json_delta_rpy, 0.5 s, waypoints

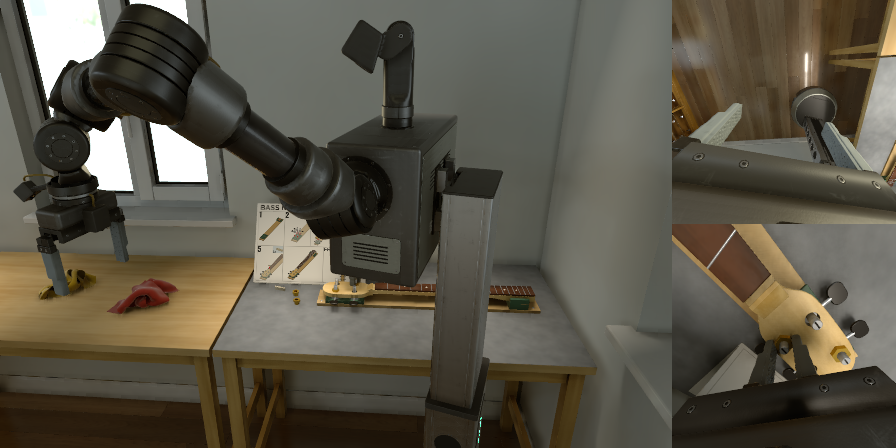R 311 -430 864, 0 0 -100, 20 98 0, 23. L 417 476 1332, 0 0 -100, 0 -100 0, 110. Base. Camera -229 969 1692, 37 -85 -38, -92 -39 -2

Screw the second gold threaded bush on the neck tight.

{"right": {"position": {"x": -0.7, "y": -0.4, "z": -0.8}, "rotation": {"roll": 0.0, "pitch": 0.0, "yaw": -0.8}, "grip": 0.31}, "left": {"position": {"x": 0.0, "y": -0.3, "z": 0.1}}, "base": {"forward": -0.2, "left": -0.1, "turn_left": 0.0}}
